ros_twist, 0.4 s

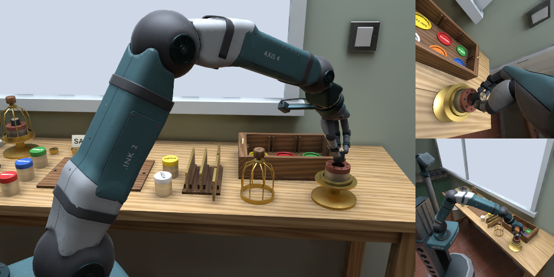R 701 1 133, 10 -24 -96, 95 32 2, 18, tips 15 28 125, 25 61 126, 6 61 125. Camera -57 -495 516, 55 74 -38, 80 -60 -1

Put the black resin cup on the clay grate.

twist: {linear: {x: -0.002, y: -0.001, z: -0.013}, angular: {x: -0.02, y: -0.01, z: 0.02}}
gripper: {position: 0.004}
thumb: {thumb_x: 0.000, thumb_y: 0.000, thumb_z: 0.000}
index: {index_x: 0.000, index_y: 0.000, index_z: 0.000}
middle: {middle_x: 0.000, middle_y: 0.000, middle_z: 0.000}
